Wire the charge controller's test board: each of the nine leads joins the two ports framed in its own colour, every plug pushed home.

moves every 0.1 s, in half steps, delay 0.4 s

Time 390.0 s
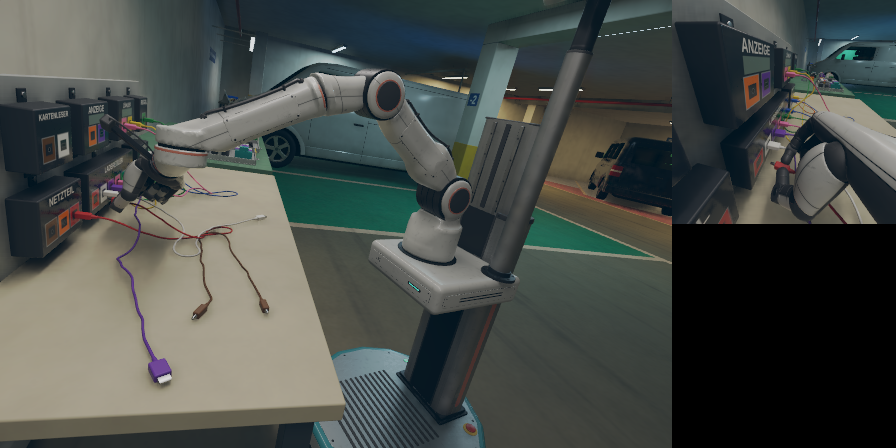C518 R389580442444583503482484597000t525551654i526579657m509564589r485561579l468560572e520494454

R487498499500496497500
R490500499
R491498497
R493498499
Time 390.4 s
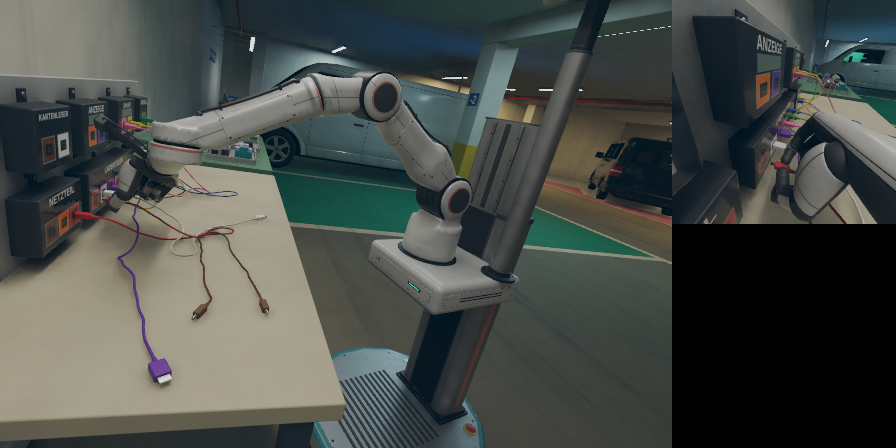C518 R386580442447585501476484596000t525551654i526579657m509564589r485561579l468560572e518495454

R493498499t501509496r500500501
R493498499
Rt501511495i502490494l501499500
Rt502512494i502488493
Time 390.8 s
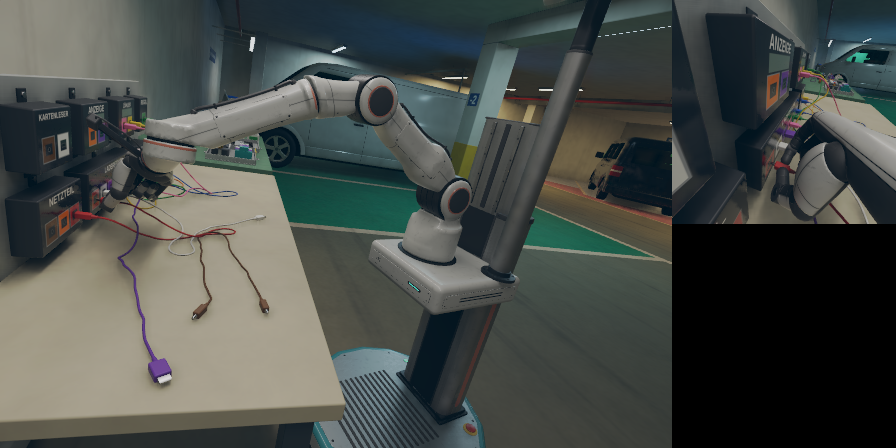C518 R383580441448586500475484595000t525551654i526579657m509564589r485561579l468560572e517498454

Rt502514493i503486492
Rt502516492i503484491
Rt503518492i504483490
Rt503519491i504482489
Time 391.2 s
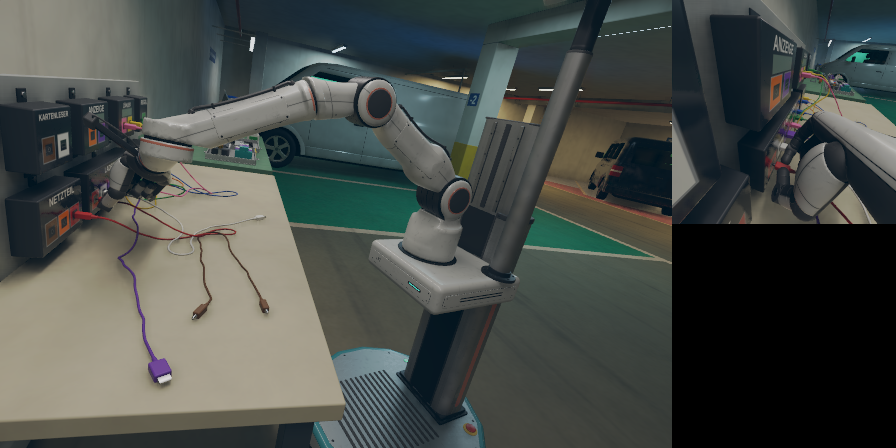C518 R382580441448585500475484596000t524552654i526579657m509564589r485561580l469559572e516499454

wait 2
R496498499500498500500t504527485i506474483m500500501l501500501
R494498497t505530482i507471480
R493498496t505531482i507470479
R491500495500502500500
Rr500500499
hold
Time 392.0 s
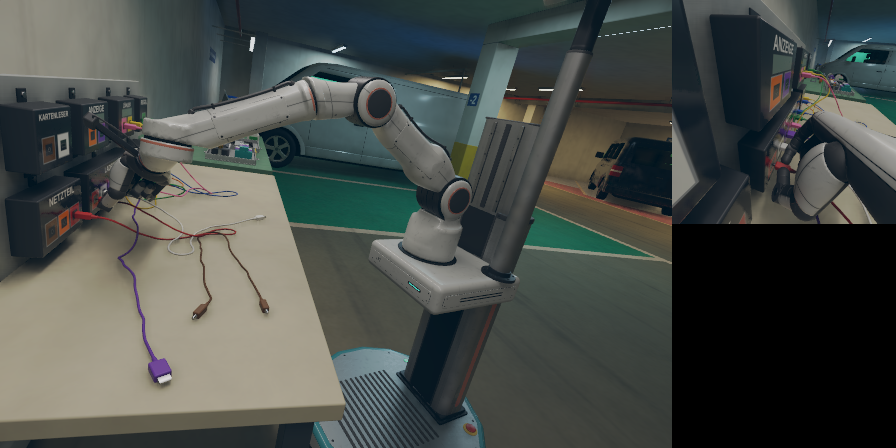C518 R382580441448585500475484595000t524552654i526579657m509564589r485561580l469559572e516499454

hold
hold
hold
hold
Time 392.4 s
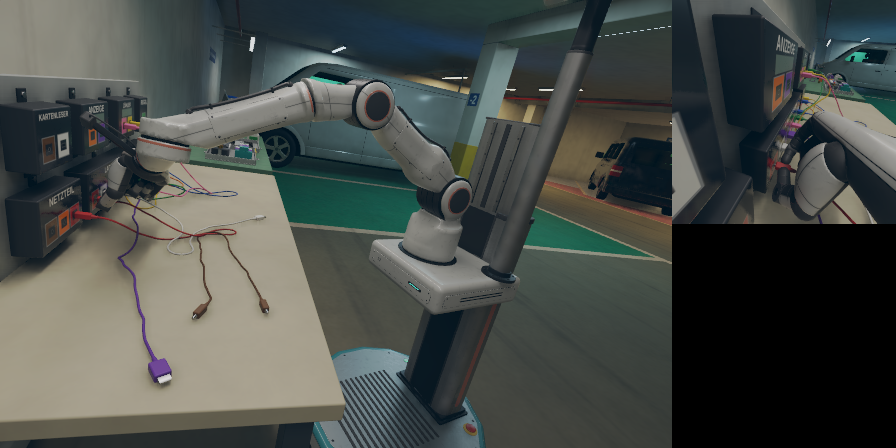C518 R381580441448585501476484596000t523552654i526580657m509564589r485561580l469559573e515500453

hold
hold
hold
R500500500
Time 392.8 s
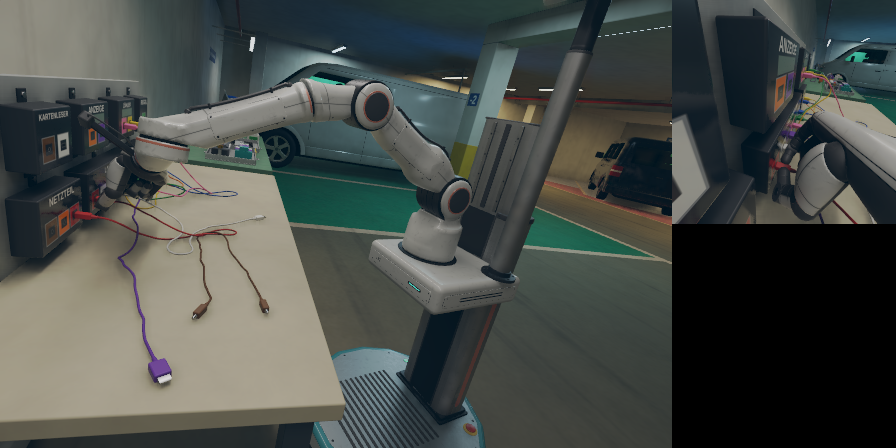C518 R381580441448585501476484596000t523552654i526580657m509564589r486561580l469559573e515501453

R501498501t503524487i505476485
Rt501508496i502491496
Rt500499500i500501500l500500501
R501500499t500498500l500500501
Rt500498500i499502500l501500500
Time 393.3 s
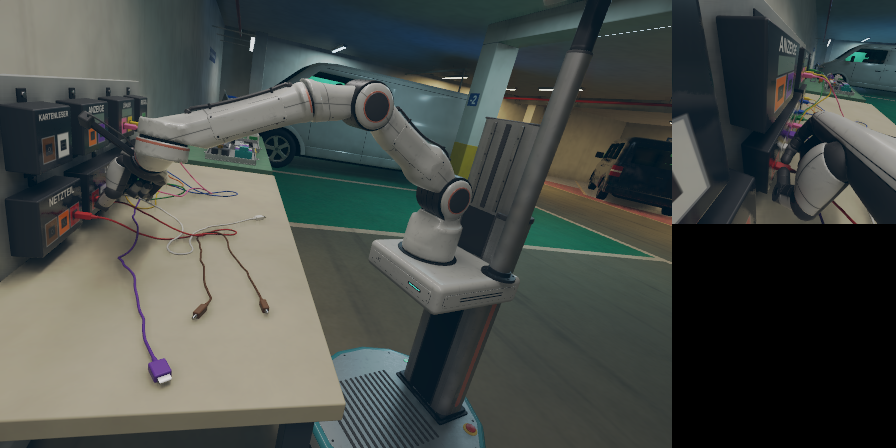C518 R381580441448585501476484596000t524552654i526580657m509564589r486561580l469559573e515501453

Rt500497500i499502500l501500500
Rt500494500i499507499m500499502r500499502l501499501
Ri499507499m500499508l500499502
Rt501498500m500499508r500497508l501497507
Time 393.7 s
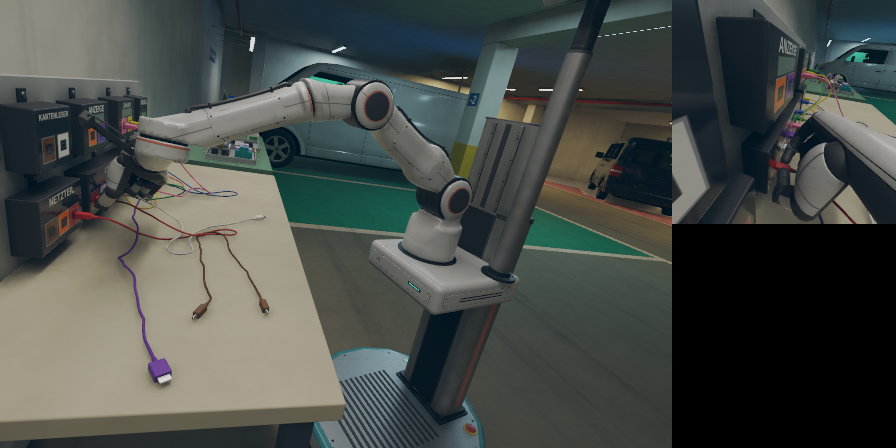C518 R381580441448585501475484596001t523550654i526581657m509564590r486561580l468559573e515501453

Ri500502500m500500509r500498505l501499505
R503498503i500499500m500500508r500496506l501499503
R513494504499502501500m500498505r500497505l501500502
R523492508497502503500m499500503l500500502
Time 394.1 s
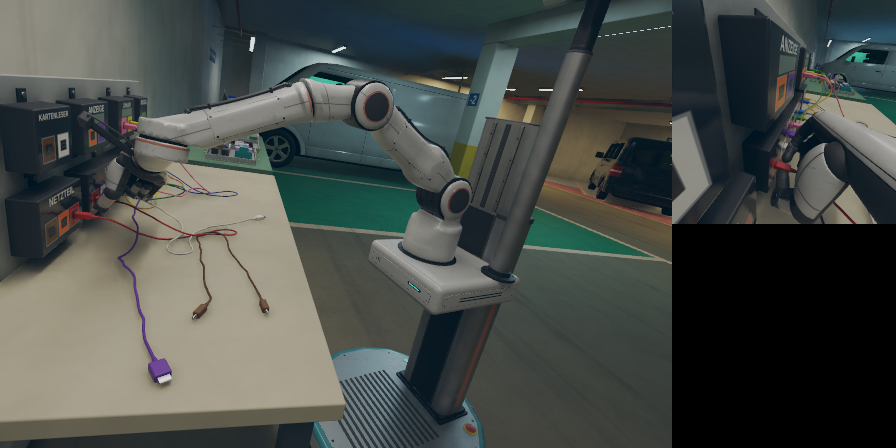C518 R381580440448585501475484596008t523546654i525587656m509563592r486560581l469558574e515501453

R526494508497504503500m499500502r500500503l500500502
R524498506496504502500r500501502l500500502
R516500504m500500502r500501502l501500502
Rr500501502l501500502
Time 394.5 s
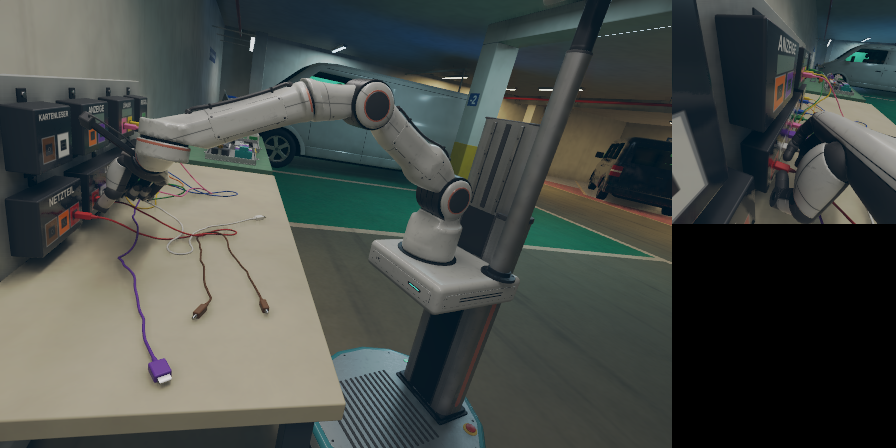C518 R383580441447585500476485596007t524546654i525588657m509561603r486555590l469556580e517498454

Rl501500502
Rl501499502
Rt500502500i500497499m500501499r500501499l501499501
Rt500499500i500499500m500501500r500501500l500499501
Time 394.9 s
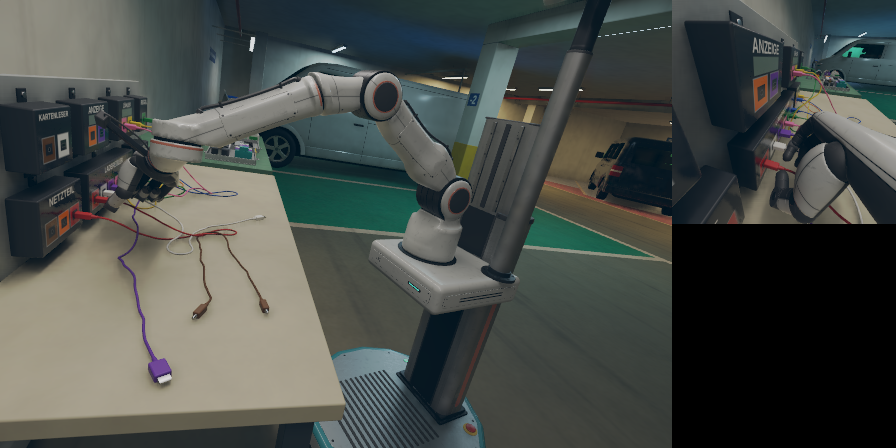C518 R386579442446584500478486597007t524546654i525588657m509561605r486556592l469556582e519495455

Rt500503499i500497499m500500499r500500499l500500499
Rt500499500i500500501m500500501r500500501l500500501
hold
Rt500499501
hold
Ri500500499
R503496500
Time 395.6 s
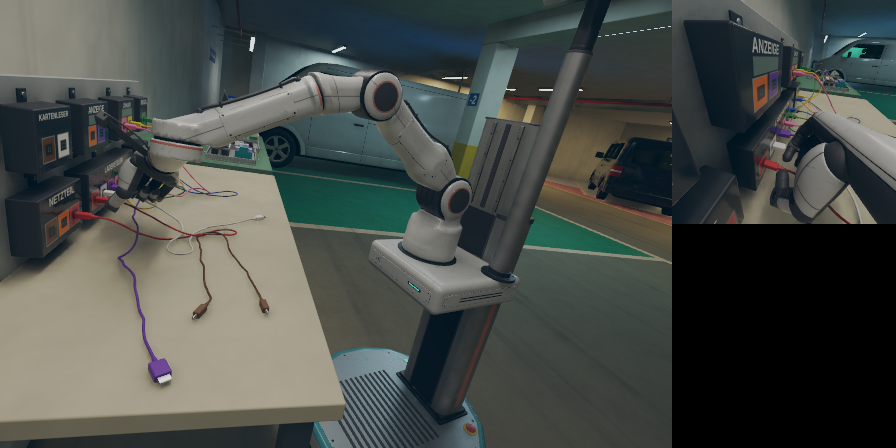C518 R386580442447585500478486597006t524547654i525587657m509562605r486557594l470555585e519495455

R508484500
R516472498
R525464496
R530464500t500503500i500497500
R514476526496500499500t500505500i500495500
R492490553490500499500
R481498567487500496500t500503499i500497499r500500499l500500499
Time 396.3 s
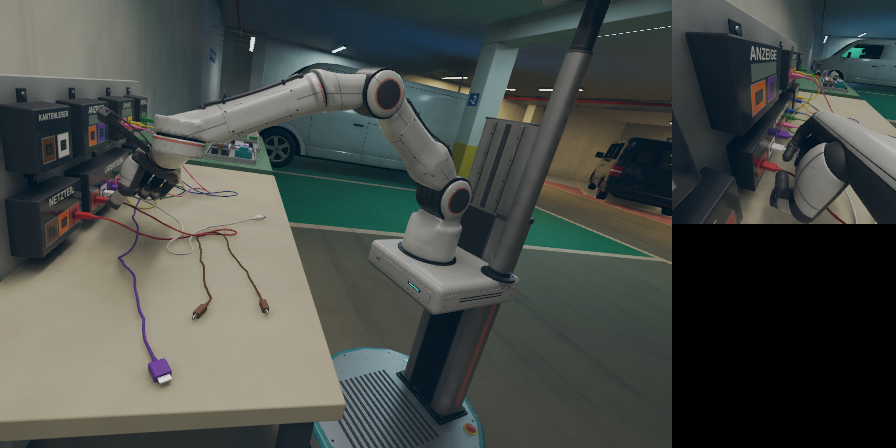C518 R389576442446584500478486597007t524546655i525588656m509562605r486557594l470555585e522491455

R481498567487500496500t501510495i502490495m500500496r500500496l501500497
R478500576483500498500t500499499i500499499m500500501r499500500l501500500
R476506581479500496500t501504498i501493498m500500498r500500498l501500498
R475516562486500498500t499497503i499502503m500500503r500500502l500500502
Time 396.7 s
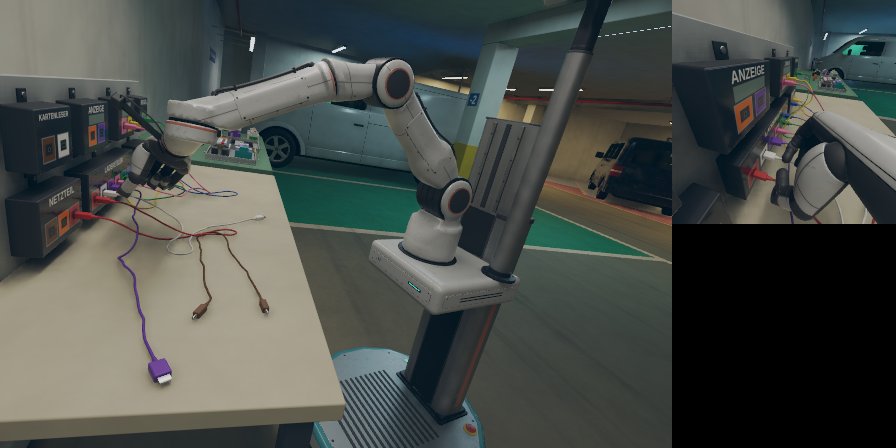C518 R390572447447584497478490597001t524550655i525584657m509562605r486557594l470555585e524487459

R481524532t500501502i500498502l500500501
R489524509t499502502i500498502
R496512502t500504501i501496501
R500504500t500504500i501495500
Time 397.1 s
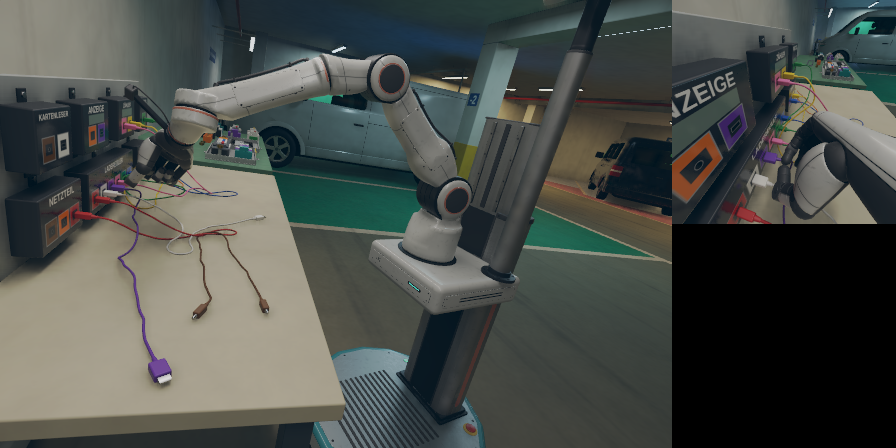C518 R385573462449585486478503598000t525554652i526580655m509561604r486557592l470555584e523485468

Rt501505498i501494497m500501499l500500499
Rt502517490i503483489m500500496r500501497l500501497
Rt502514492i503486491m500499495r500500496l502501496
Rt501509496i501491495m500500495r500500496l502501496
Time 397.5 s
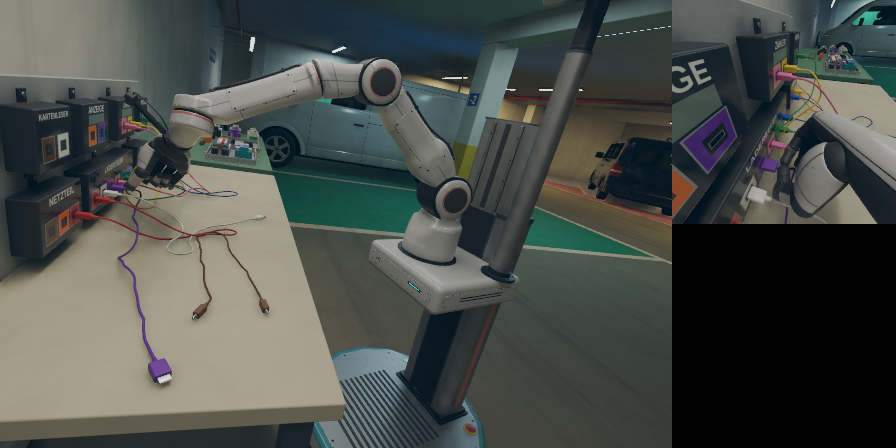C518 R382578466449585484478505597000t524556655i526577657m509561605r486557594l470555585e520487470

Rt501503499i501497498m500500495r500500496l501501496
Rt500499500i501500500m500500495r500500496l500500497
Rt500499500m500500496r500501496l500500497
R501498501i500500499m500501496r499501496l500501497
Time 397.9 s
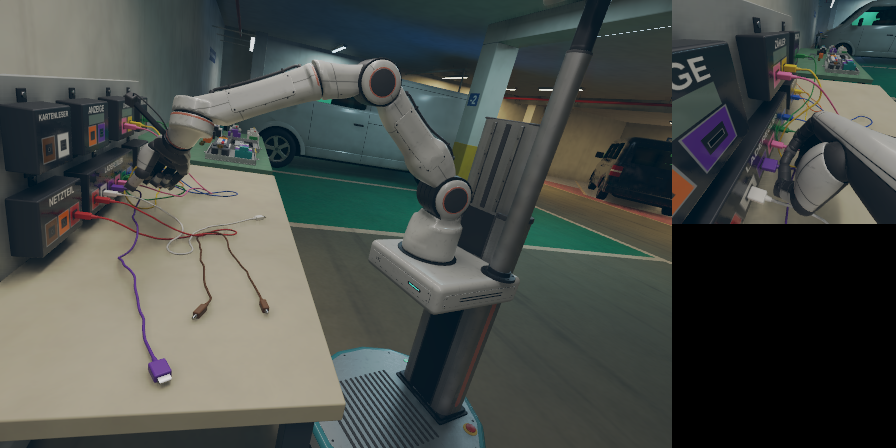C518 R382578466449585484478505597000t524559653i527574656m509561601r486557590l470556581e519487470

R497500500m500501498r499502498l500501498
R494502500m500501500l500501500
R494504500m500500502r500501501l501499501
R496502499r500500501
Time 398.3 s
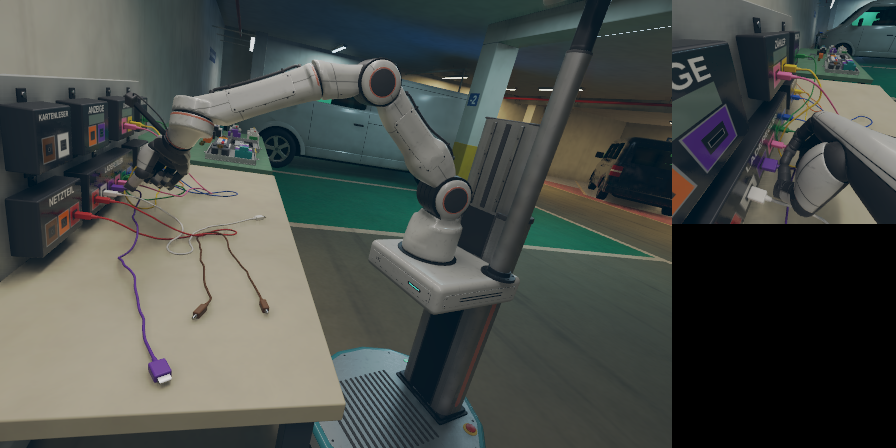C518 R382578466449585484478505597000t524557654i527575657m509562596r486558586l470557577e519487470

R496500496r500500501l501499501
R496498493i500498500
R496498493m500500501
R493500493
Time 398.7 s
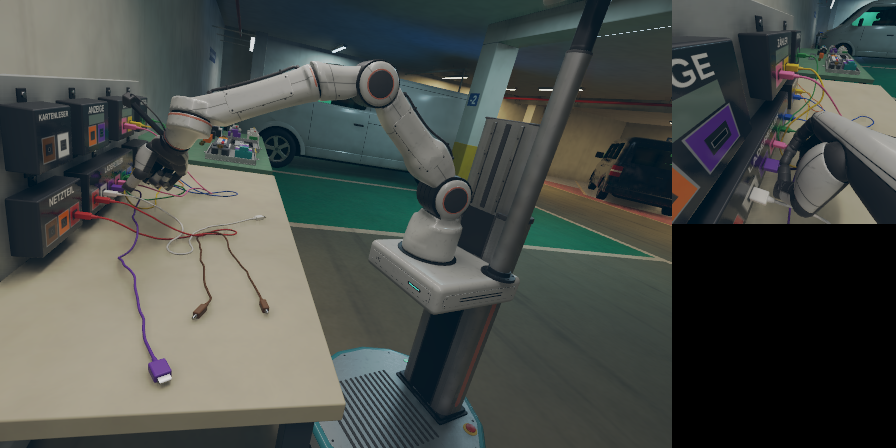C518 R380579466449585484478505597000t524557654i527576656m509562595r486559585l470557577e518489469

R493502496
R496502499
Rt502512494i502489494r500500501l500500501
Rt504523487i505478486m500500499r500500499l501500500
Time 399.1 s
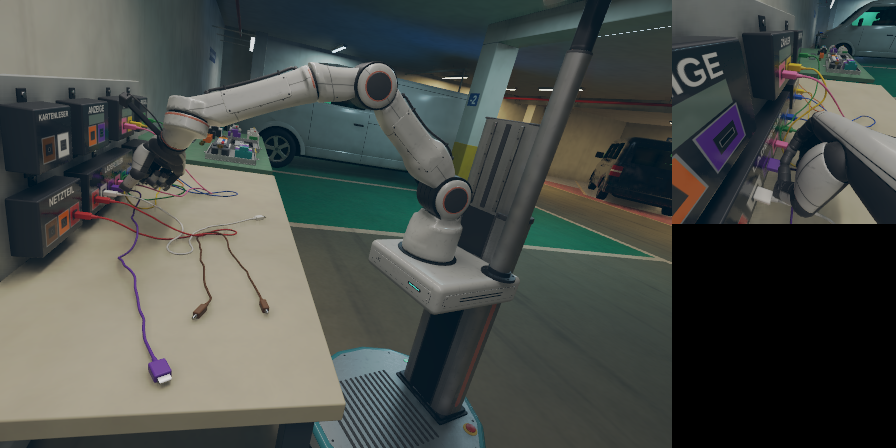C518 R379578465449585484478505597000t524557654i527575656m509562596r486559586l470557577e517490469

Rt506530481i507473480m500501497r500501497l500501498
Rm500500496r500501496l501501497
Rt506528482i506473480m500500496r500501496l500501497
Ri506473481m500501496r499501497l500501497
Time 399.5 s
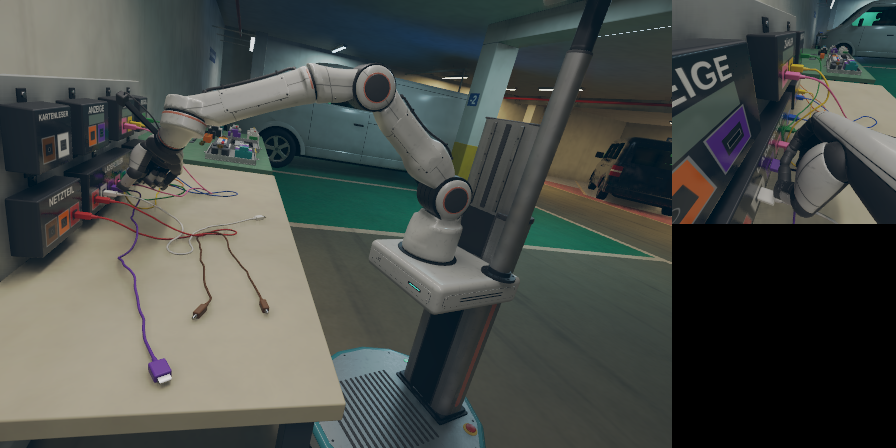C518 R378578464449585484478505597000t524558653i527574656m510562596r486559586l470557578e517491469

Rt506528483m500501498
R504498501t504519489i504482488m499500502r500500502l501499501
R510496504499500499500t502502498i501498497m499499507r500499505l501498506
R514494508491500497500t501489501i499511501m499499512r501496508l501497509
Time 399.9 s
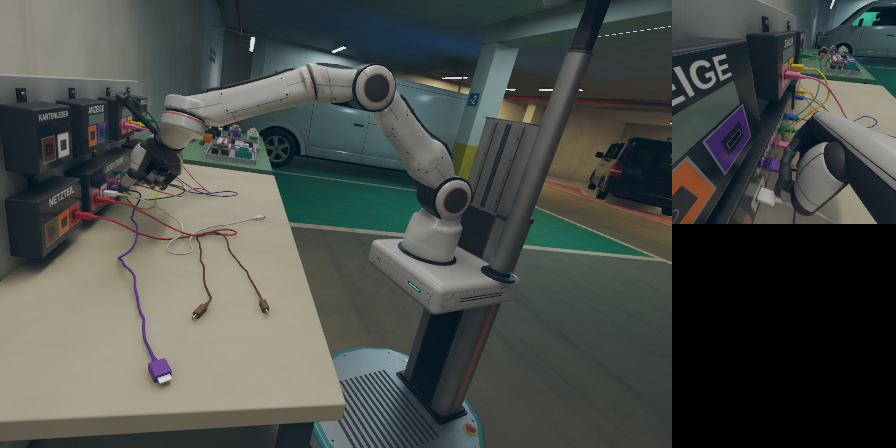C518 R378578464449585484478505597000t524560652i527573655m510562592r486559582l469558575e517491469

R514494508487500496500t500487502i498513502m500499510r500498510
R509498508490500496500t500489502m500500507r500499507l501499506
R504506504r499501504l501500503
R501508501i500501500m500500502r500500502
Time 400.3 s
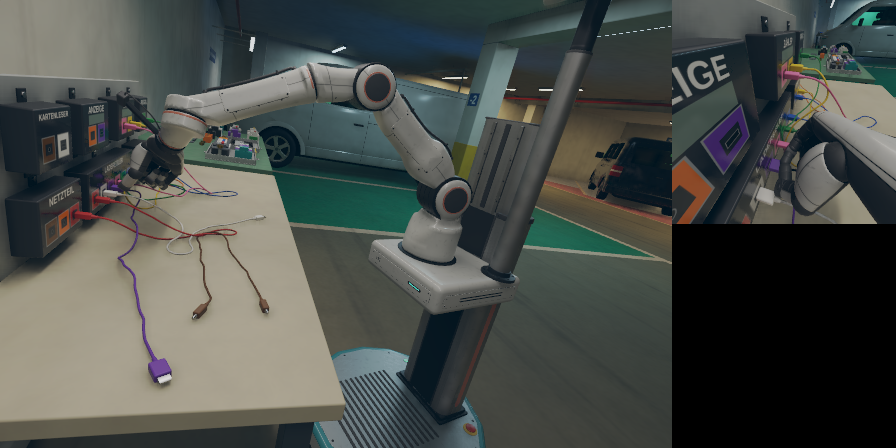C518 R379578465450585483478506597000t524559652i527575655m509562595r486559585l469557577e518489470

R501510499r500500501
R500508500t500501500i500499499m500500501
hold
R500504500i500499500
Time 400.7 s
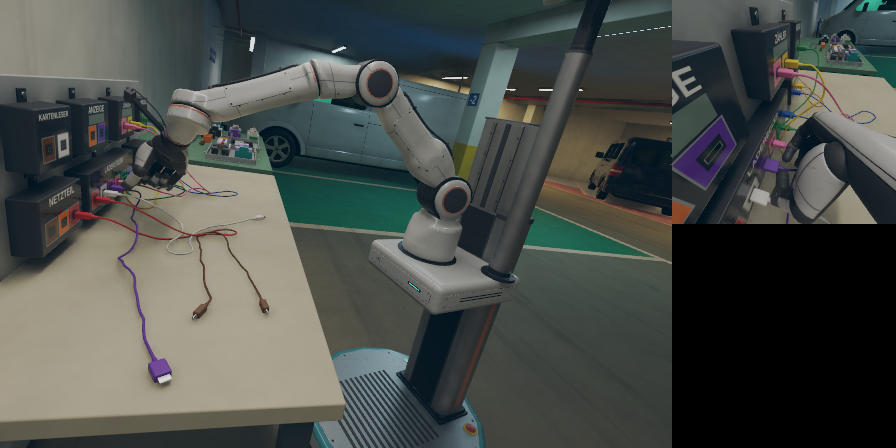C518 R381579466451585478479512597005t524547654i525587657m509562604r486557593l470555584e518488471

hold
Ri500498500
Rt500502500i500497500
Rt500504500i500496500
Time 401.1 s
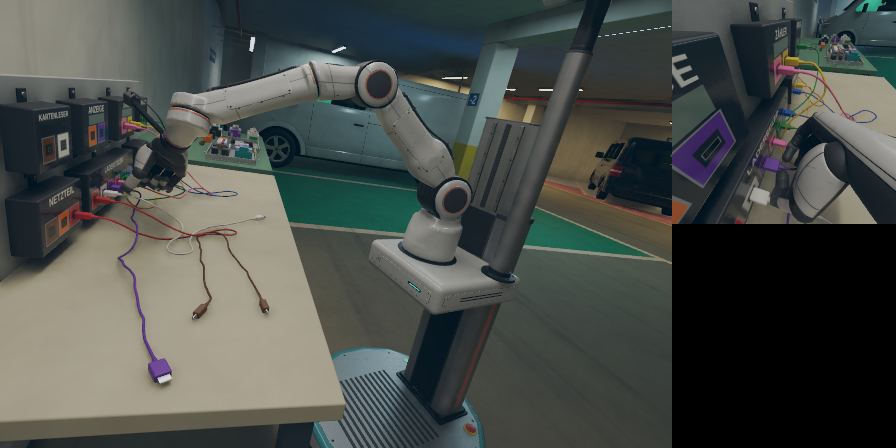C518 R380580466451585479479512597004t524548654i525585656m509562605r486557594l470556585e518489471

Rt500504500i500496500
Rt500504500i500496500
Rt500498500i500495500
hold
Ri501495500
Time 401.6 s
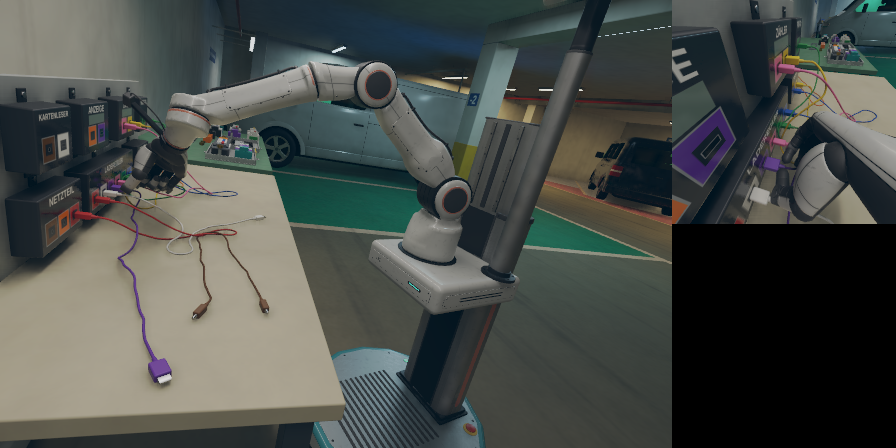C518 R380580466451585479479512597001t524550654i526582656m509562605r486557594l470556585e518489471

Ri501495500
Ri501495500
Ri500498499
Rt502514495i502489494m500500498r500500498l500500498
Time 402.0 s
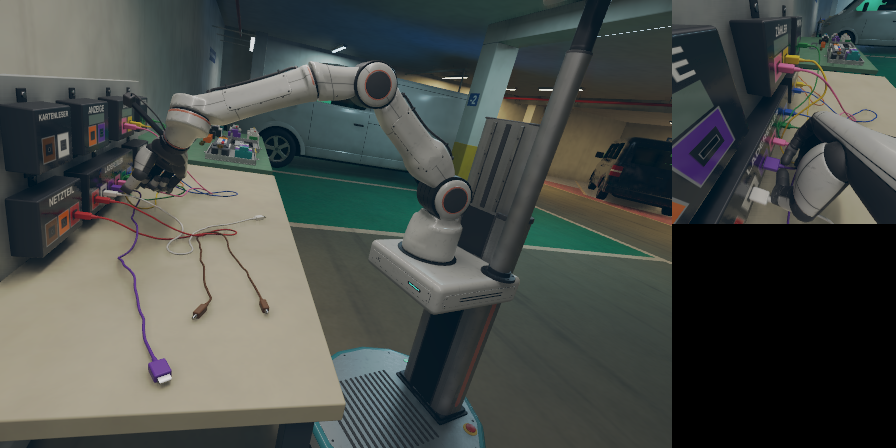C518 R381580466451585479479512597000t524549654i526578657m509562605r486557594l470556585e518489471

Rt503525488i504479486m500500495r500500496l500500496
Rt504528485i505476483r500500496l501500496
R496498496t504527485i505475482m500500495r500500496l501501496
R493498493t505528484i506474481m500500496r500500496l501501496
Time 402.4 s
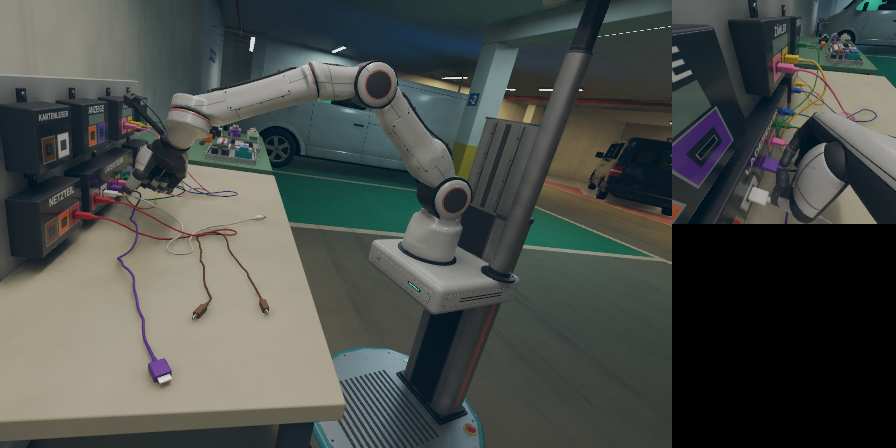C518 R381581466451585478479512597000t524549654i527575657m509562605r486557594l470556585e518489471

R488496492i506473480m500500496r500500496
R484496491t505529483i506472480m500500496r500501496l500501497
R481496488i507472479m500500496r500501496l500501497
R478496488t506530482i507471479m500500496r500501496l500501497
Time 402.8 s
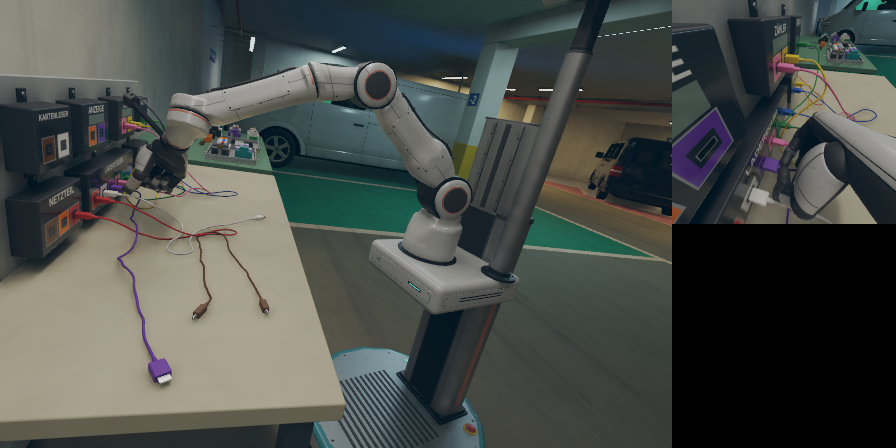C518 R380581466451585479479513597000t524554654i527574656m509562598r486557588l470556579e517489471

R477496487i507470478m500500496r499501497l500501497
hold
Rt506530481m500501497r499502498l500501498
hold
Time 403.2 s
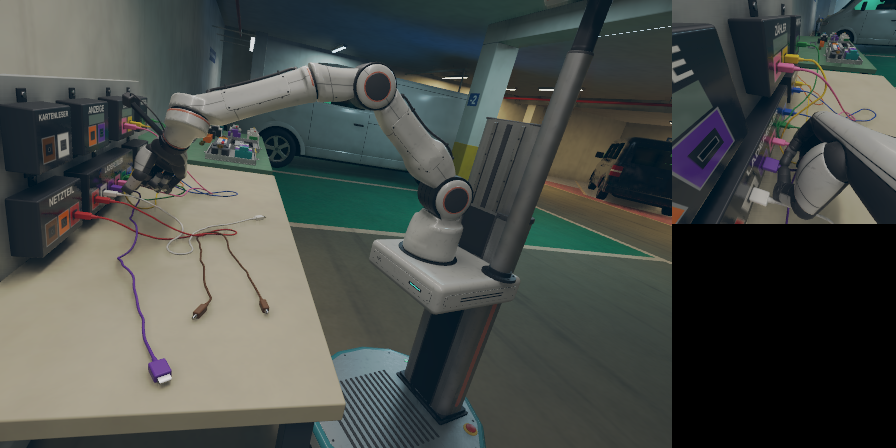C518 R380581466452585479480513597000t524554654i526575657m509562594r486558584l470557575e517490471

hold
R490498493m500501499r500502499
R501498499m500501500
R503500500t504522487i505479485m500500503r500500502l501499502
R504500498t502507495i501496494m500498511r500499505l501498508
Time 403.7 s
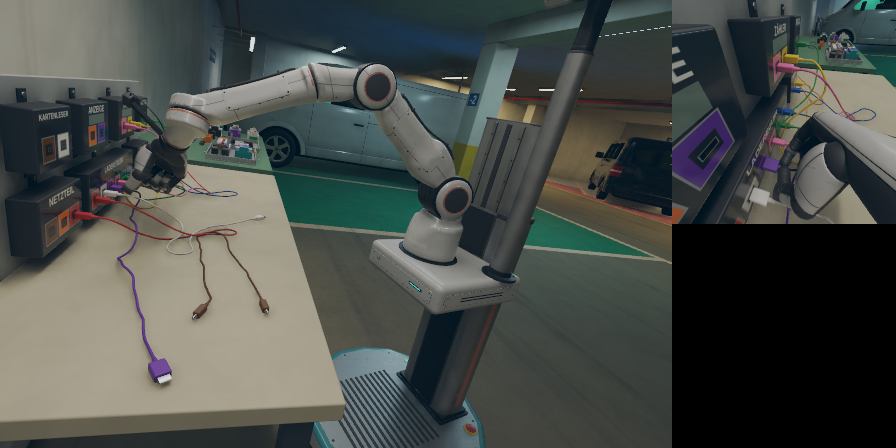C518 R380581466451585479480513597000t524554654i526575657m509563589r486559580l469559573e517490471

R504496498t501495500i499509499m500498509r500497512l501498507
R507492498t501493501i499511500m499499512l501498509
R510480501t500491502i498511502
R513470501t499496501i499505501m499500506r500500503l501499504
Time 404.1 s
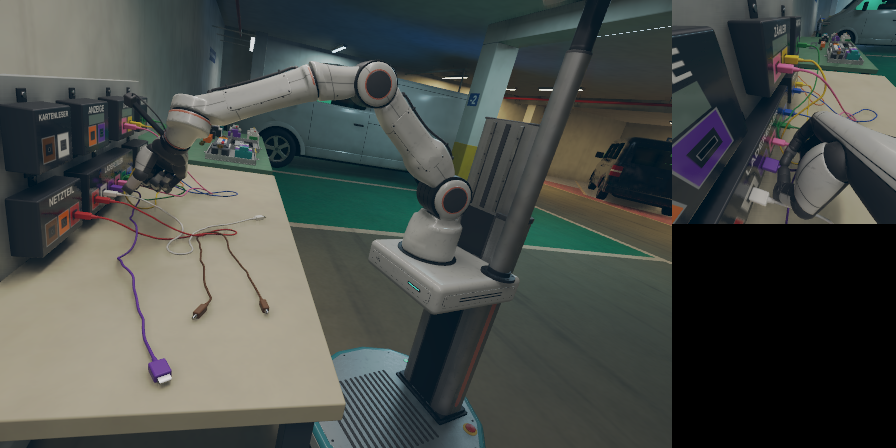C518 R381581466451584478479512597000t524555655i526574657m509564589r486561580l469559572e518489471

R521466501t500499500i500501500r500500502l500500502
R535464497500498500500t500499500i500501500
R555468494504488501500t500493500i499506500
R570474487511478502500t500492500i499507500
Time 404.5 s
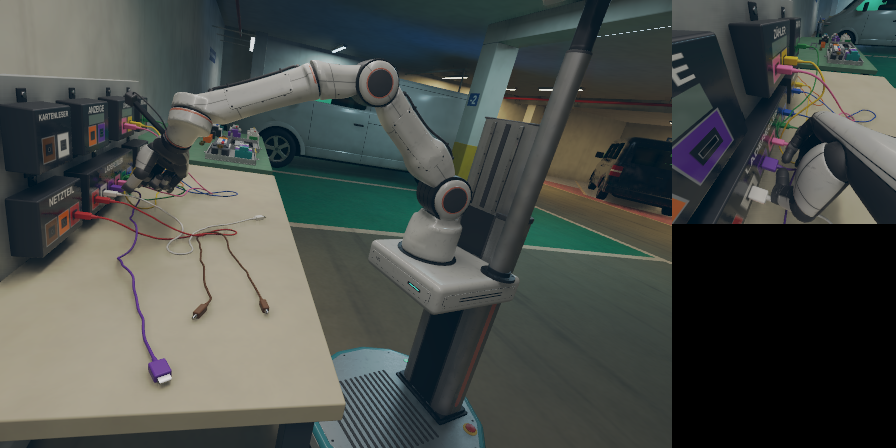C518 R382579466451585478479512597003t525549655i525585657m509561603r486558592l470556583e519488471

R580480465514466505500
R582482442513458507500
R581486422510454507500
R574490413507452507500
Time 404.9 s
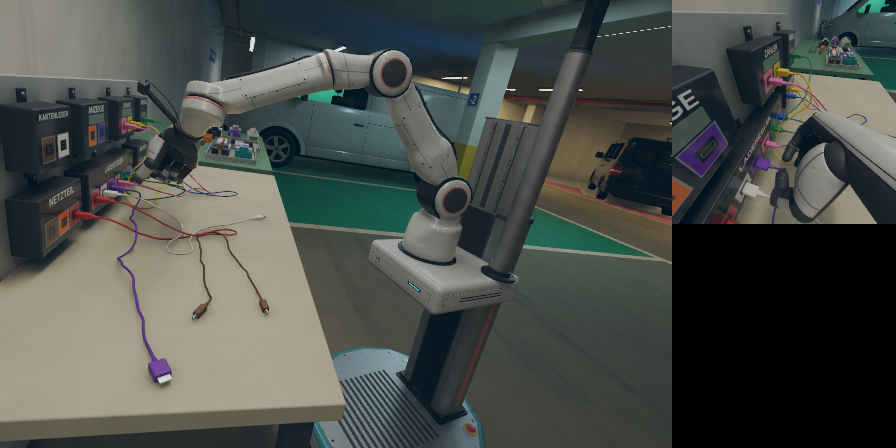C518 R389572465452585478475511596007t524546655i525588657m508561605r486558594l469556585e527480472

R569492403506448505500
R565494402503448506500
R560494398500450506500
R556496396499450504500
